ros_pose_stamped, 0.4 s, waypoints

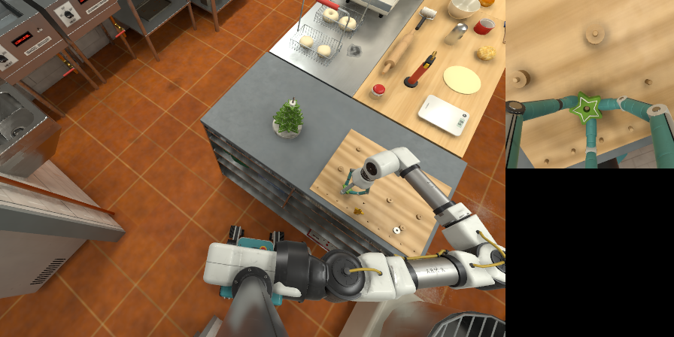R 379 -380 29, -1 0 -100, -99 -11 1, 26, tips 0 -24 199, 14 10 198, -14 10 199. Base. Camera 42 -4 1025, 36 6 -93, 14 -99 -1
pose: {position: {x: 0.3793, y: -0.3802, z: 0.0293}, orientation: {x: 0.745, y: -0.667, z: -0.003, w: 0.003}}
gripper: {position: 0.0259}
thumb: {thumb_x: 0.0000, thumb_y: -0.0237, thumb_z: 0.1995}
index: {index_x: 0.0138, index_y: 0.0104, index_z: 0.1981}
middle: {middle_x: -0.0135, middle_y: 0.0104, middle_z: 0.1985}
base: {forward: 0.0000, left: 0.0000, turn_left: 0.000}

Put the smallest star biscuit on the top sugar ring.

pose: {position: {x: 0.4063, y: -0.3562, z: 0.0793}, orientation: {x: 0.716, y: -0.698, z: 0.000, w: 0.005}}
gripper: {position: 0.0108}
thumb: {thumb_x: 0.0000, thumb_y: -0.0097, thumb_z: 0.1957}
index: {index_x: 0.0119, index_y: 0.0002, index_z: 0.1961}
middle: {middle_x: -0.0106, middle_y: -0.0008, middle_z: 0.1955}
base: {forward: -0.0001, left: -0.0002, turn_left: 0.001}
